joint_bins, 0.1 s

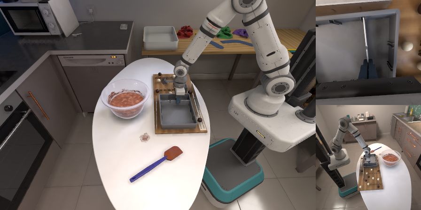R joints 40 33 122 0 25 -16, 398 -280 47, 0 0 -100, -40 -92 0, 1. Torso joints 532. Base. Camera 818 307 688, -32 -65 -69, -90 43 1

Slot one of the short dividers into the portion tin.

128 128 128 128 128 128 37 128 128 128 128
